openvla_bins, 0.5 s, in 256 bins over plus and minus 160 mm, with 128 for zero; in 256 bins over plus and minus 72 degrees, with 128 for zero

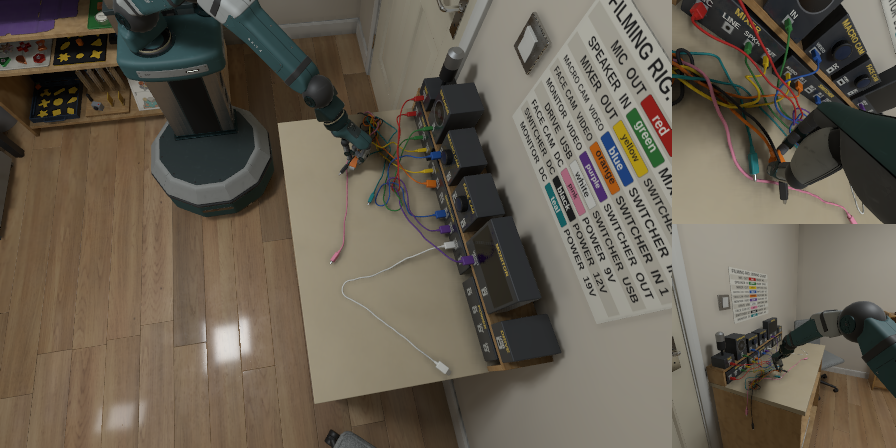R 52 -187 1101, -8 49 87, 93 35 -12, 5, tips 16 34 124, 15 64 126, 6 44 63. Base. Camera 996, 4 -38 -92

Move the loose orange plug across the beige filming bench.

95 96 138 146 151 151 0 128 126 130 128 130 129 128 129 128 128 128 128
